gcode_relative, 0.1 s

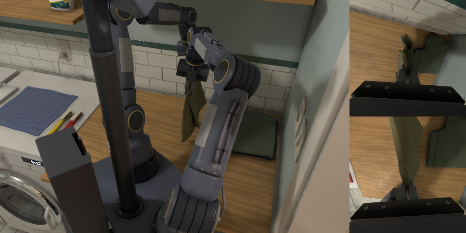R 342 235 282, -10 9 -99, 72 -68 -14, 7. L 460 366 281, 15 -14 -98, 71 -67 21, 8. Base. Camera -179 -530 927, 39 66 -64, 86 -52 -1

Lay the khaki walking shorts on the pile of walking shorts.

T1 G91 G1 X0.0 Y0.0 Z0.0 A0.0 B0.0 C0.0 S4.4
T2 G91 G1 X-0.4 Y0.4 Z0.0 A0.0 B0.0 C0.0 S7.9
M100 (base) 2.4 -1.0 -0.6
